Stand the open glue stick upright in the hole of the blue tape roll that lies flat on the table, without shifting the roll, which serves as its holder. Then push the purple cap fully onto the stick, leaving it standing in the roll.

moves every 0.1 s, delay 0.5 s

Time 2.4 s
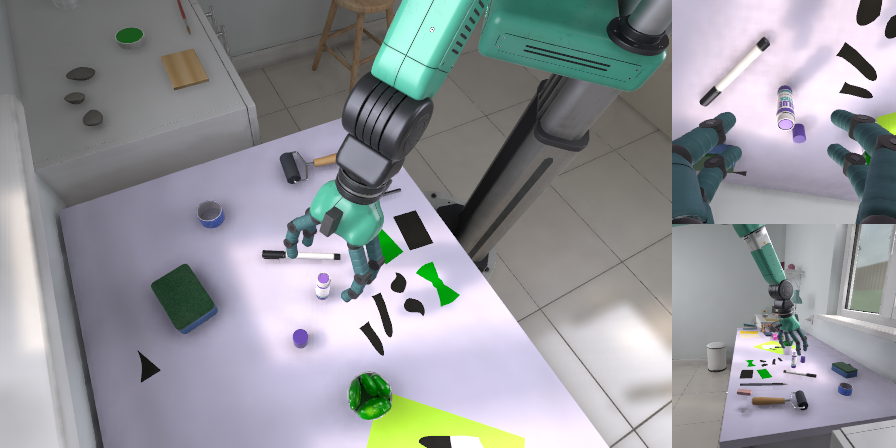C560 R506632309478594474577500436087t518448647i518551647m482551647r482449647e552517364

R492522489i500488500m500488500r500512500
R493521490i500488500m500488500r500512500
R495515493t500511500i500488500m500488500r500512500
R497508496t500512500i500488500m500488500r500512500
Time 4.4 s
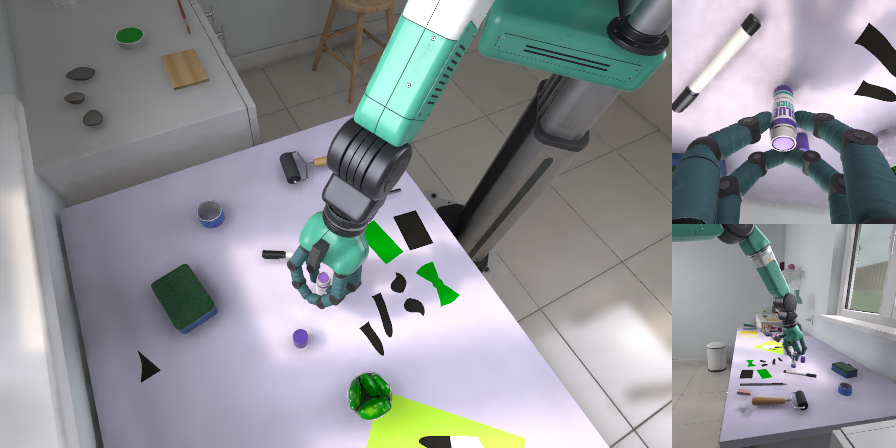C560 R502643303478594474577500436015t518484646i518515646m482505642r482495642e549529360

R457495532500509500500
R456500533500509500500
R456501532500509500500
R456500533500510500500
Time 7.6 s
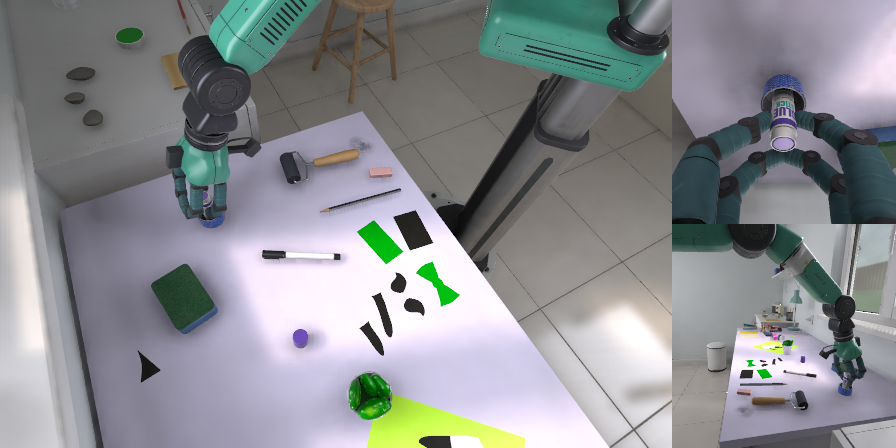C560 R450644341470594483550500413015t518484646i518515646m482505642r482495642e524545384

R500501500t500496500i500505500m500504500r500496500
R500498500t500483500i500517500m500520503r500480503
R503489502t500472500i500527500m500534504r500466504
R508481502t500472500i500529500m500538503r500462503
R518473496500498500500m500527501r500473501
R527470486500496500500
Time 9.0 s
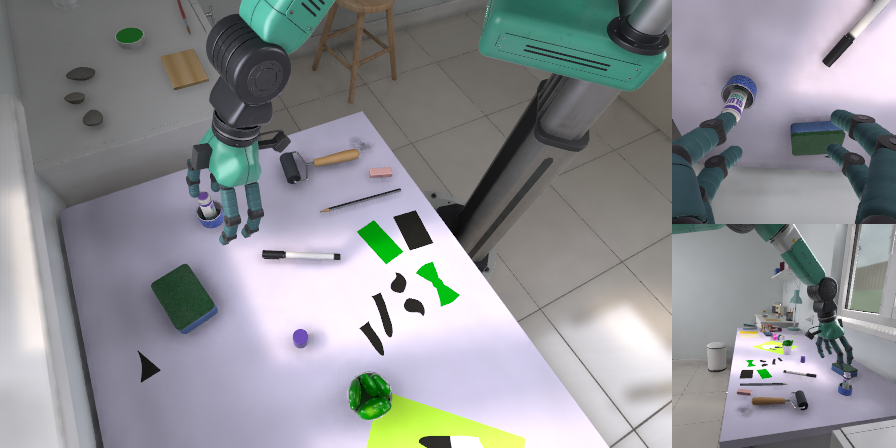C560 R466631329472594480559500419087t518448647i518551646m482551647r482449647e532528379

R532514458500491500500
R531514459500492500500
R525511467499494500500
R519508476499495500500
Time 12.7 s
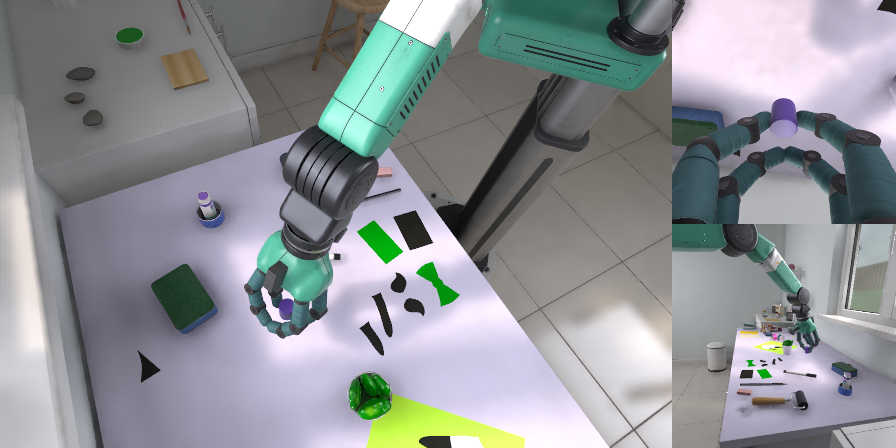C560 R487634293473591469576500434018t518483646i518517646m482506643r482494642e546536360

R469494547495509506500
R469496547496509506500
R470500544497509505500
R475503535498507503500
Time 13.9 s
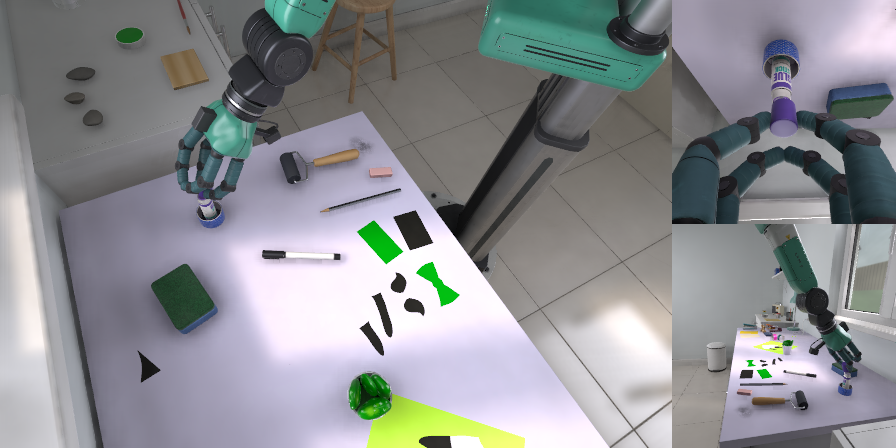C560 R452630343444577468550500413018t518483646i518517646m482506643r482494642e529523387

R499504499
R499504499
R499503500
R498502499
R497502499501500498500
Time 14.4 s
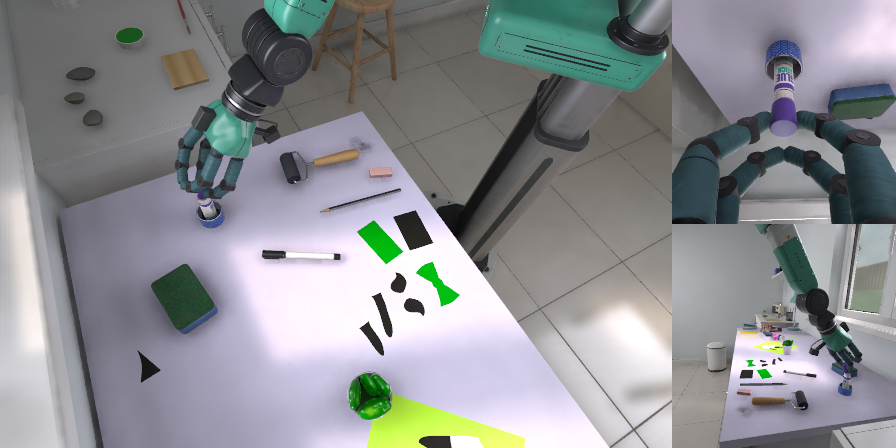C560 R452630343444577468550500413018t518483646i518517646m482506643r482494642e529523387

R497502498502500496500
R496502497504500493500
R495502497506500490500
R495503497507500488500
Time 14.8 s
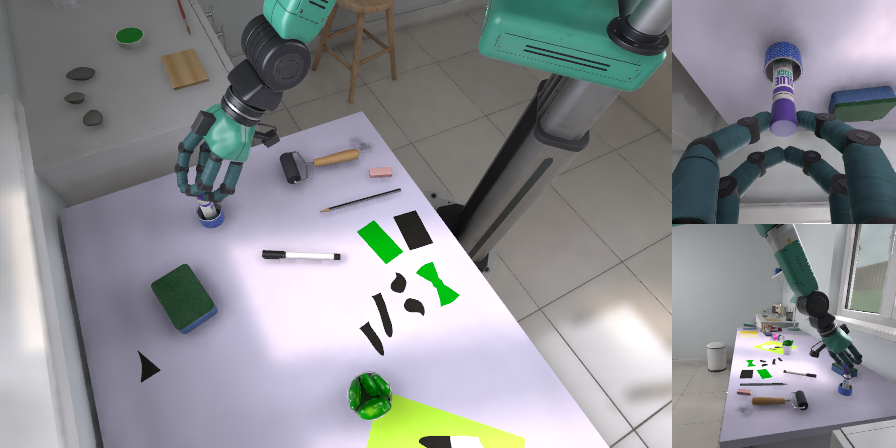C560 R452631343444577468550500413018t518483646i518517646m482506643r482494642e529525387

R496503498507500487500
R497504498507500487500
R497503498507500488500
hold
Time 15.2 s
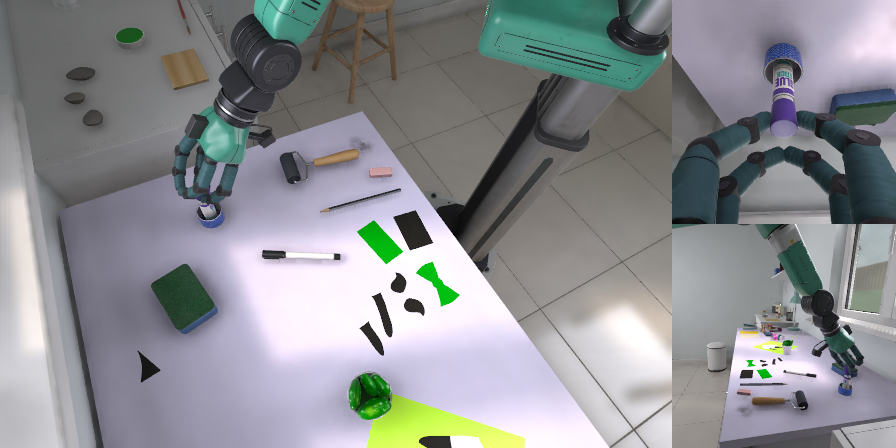C560 R451632342449581471550500413018t518483646i518517646m482506643r482494642e528527386

R500501500501500498500
hold
hold
hold
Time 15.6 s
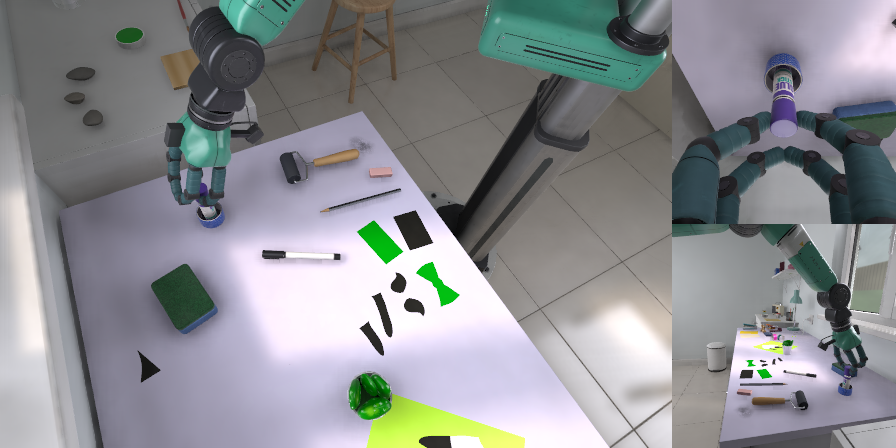C560 R449634341464591479550500413018t518483646i518517646m482506643r482494642e526534385

R500502500
R500504500
R500506500
R500507500t500514495i500480492m500492496r500509496
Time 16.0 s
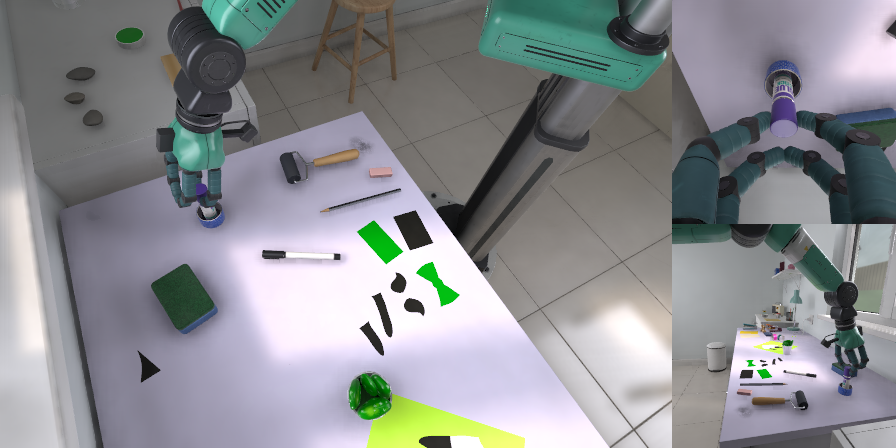C560 R449635341470594483550500413018t518483646i518517646m482506643r482494642e525538385

R500508500t500516493i500476490m500488494r500512494
R501509500t500519492i500473488m500485492r500516492
R501510500t500521490i500470485m500482489r500518490
R501510500t500523489i500467483m500479487r500521488
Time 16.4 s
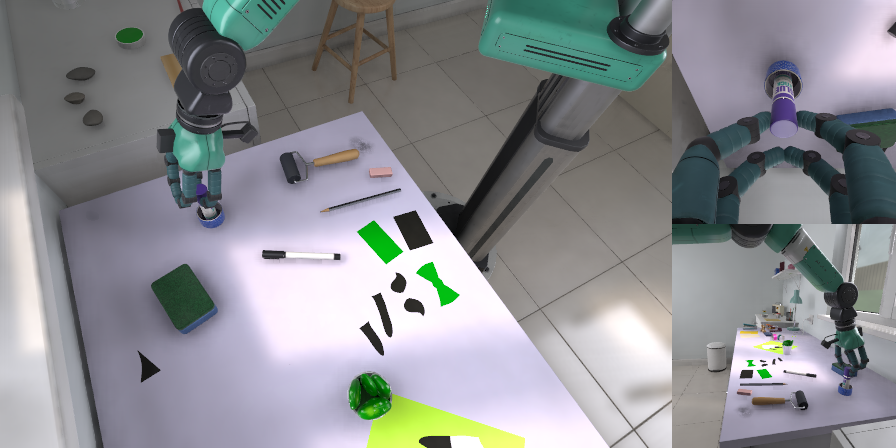C560 R449635341470594483550500413018t518483646i518517646m482506643r482494642e525539385

R501512500t500525487i500464480m500476485r500524485
R499501500m500476485
R500500500
R500502500
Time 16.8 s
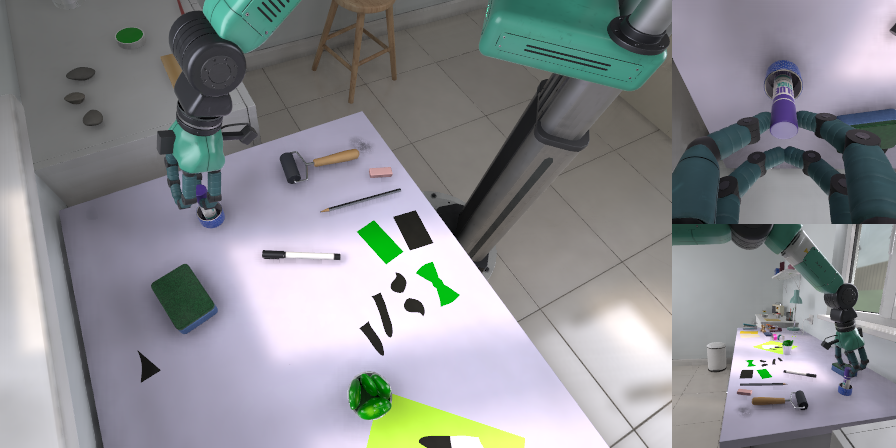C560 R449636341470594483550500413017t518484646i518517646m482505643r482494642e525540384

hold
hold
hold
R501502501t501519491i500472486m500482489r500518489
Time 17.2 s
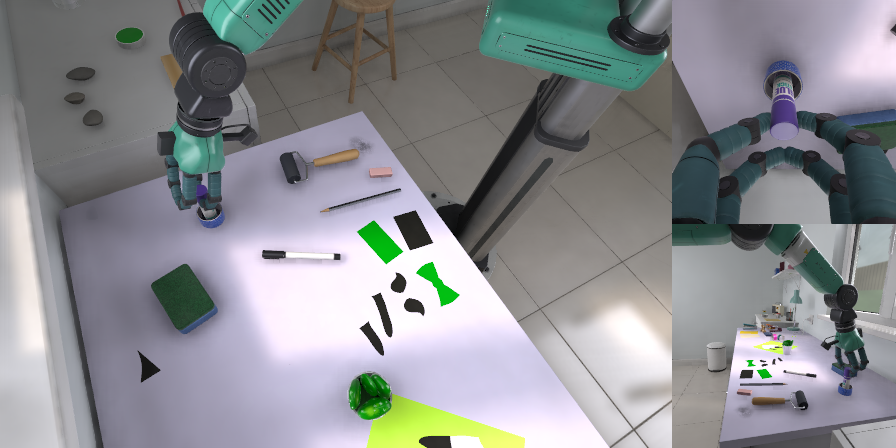C560 R449636341470594483550500413016t518484646i518516645m482505642r482495642e525540384

R501503501t500507498i500490497m500493497r500507497
Rt500499500i500501500m500501500r500499500
Rt500497500i500503500m500503500r500497500
R500502500t500495500i500504500m500504500r500496500
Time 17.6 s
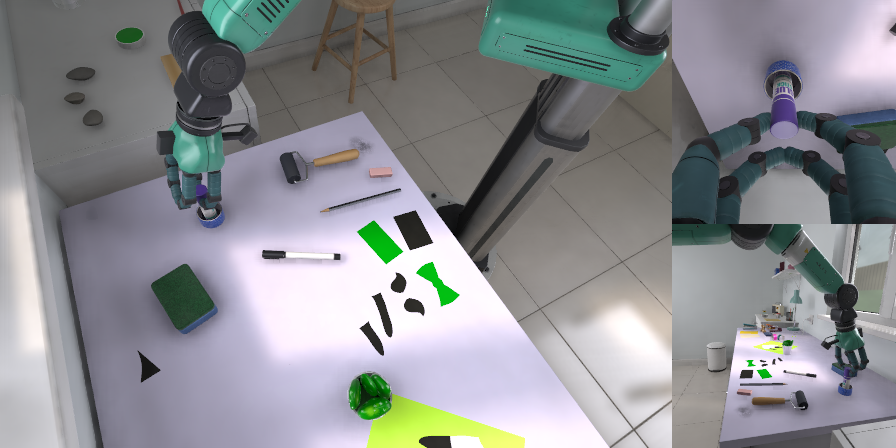C560 R449636341470594483550500413016t518484645i518516645m482505642r482495642e525540384

R501499500t500482500i500517500m500521502r500479502
R505490502t500472501i500528501m500535504r500465504
R510480505t500473500i500528500m500538503r500462503
R516468509i500519500
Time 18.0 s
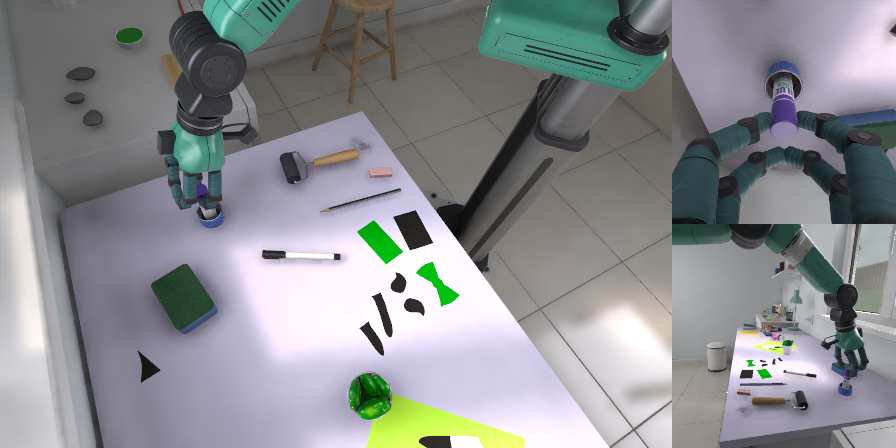C560 R449636341470594483550500413019t518483646i518518646m482506643r482494643e525539385

R520460512m500514500r500486500
R520462512i500503500
R516471509
R509485505
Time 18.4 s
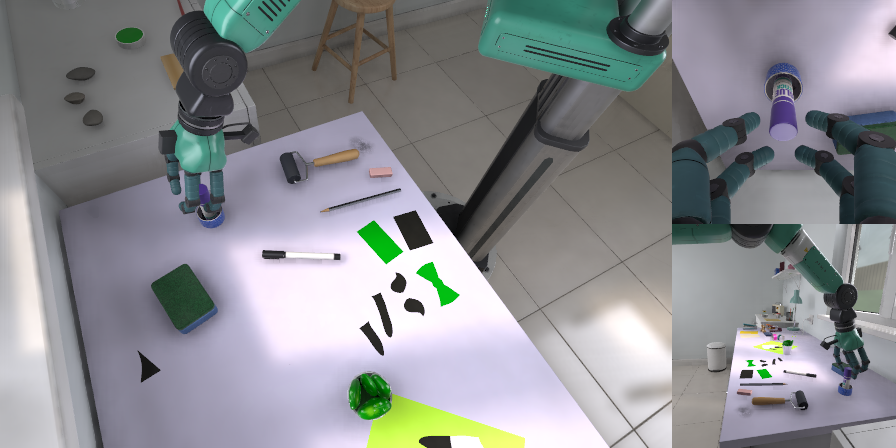C560 R451634342470594483550500413063t518460647i518538647m482531646r482469646e526534385

R503495501
R500500500
hold
hold
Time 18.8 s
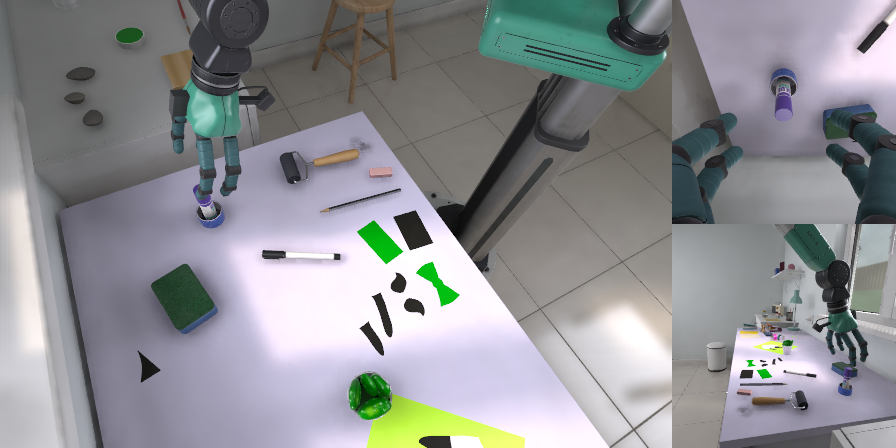C560 R458620346470594482550500413086t518449646i518551646m482551647r482450647e531519388

hold
hold
hold
hold
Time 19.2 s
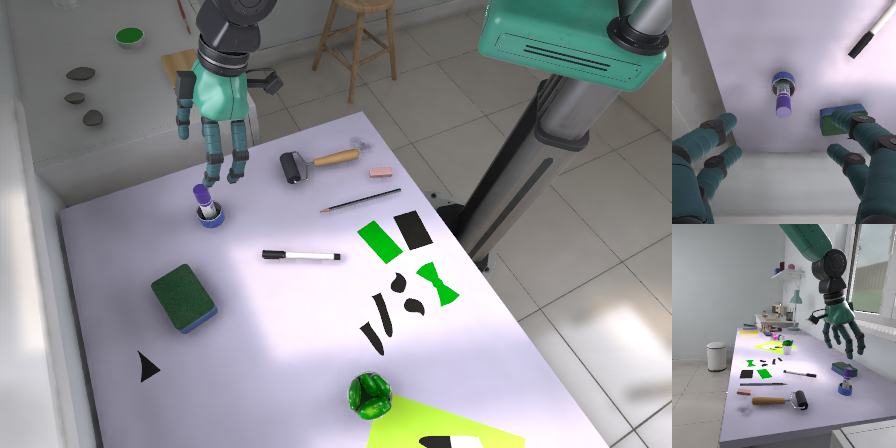C560 R460616347470594483550500413086t518449646i518551646m482551647r482449647e533514389

hold
hold
hold
hold
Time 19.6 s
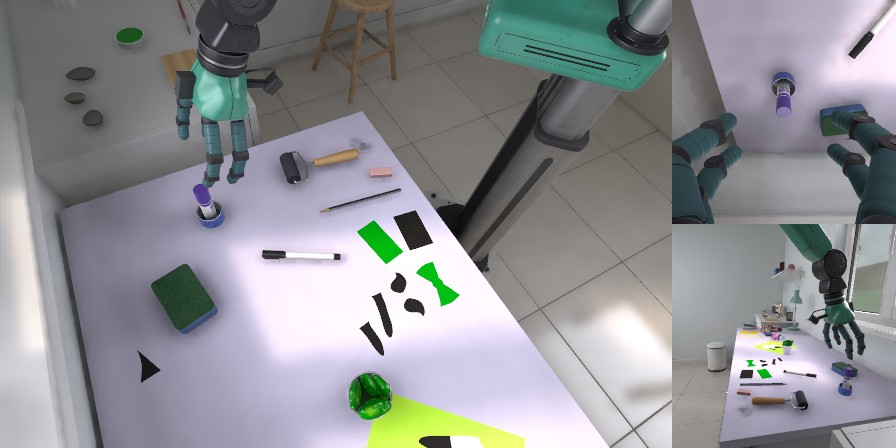C560 R460616347470594483550500413086t518449646i518551646m482551647r482449647e533515389

hold
hold
hold
hold
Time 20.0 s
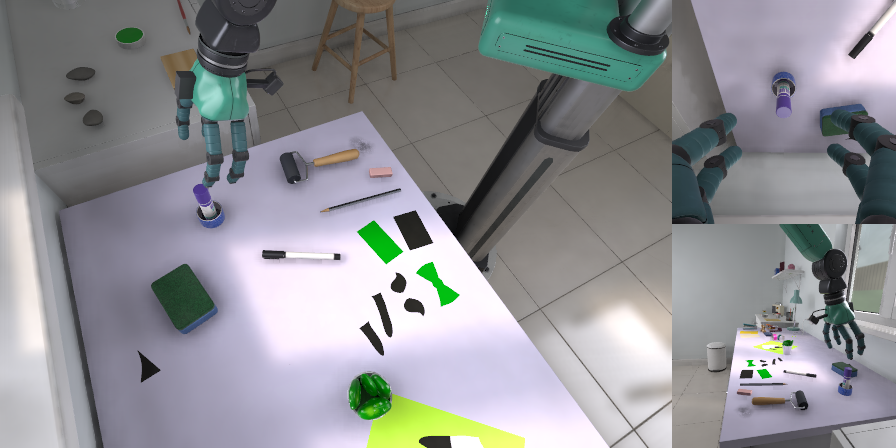C560 R460616347470594483550500413086t518449646i518551646m482551647r482449647e533515389

done
